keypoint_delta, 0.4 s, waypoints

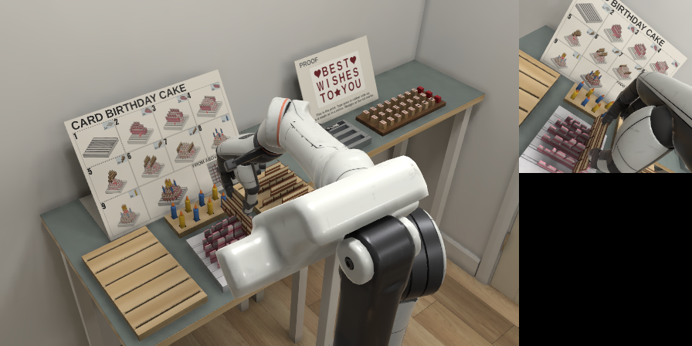R -43 805 924, -1 100 -1, -56 0 83, 27, tips 21 34 177, 21 100 178, 9 64 89, -14 61 79, -31 59 72. Base. Camera 973, 0 62 78, 100 0 0

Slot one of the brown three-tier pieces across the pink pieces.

R500510499491501514508501488t501509499i501492499m500500500r500500500l501500501 B500500500
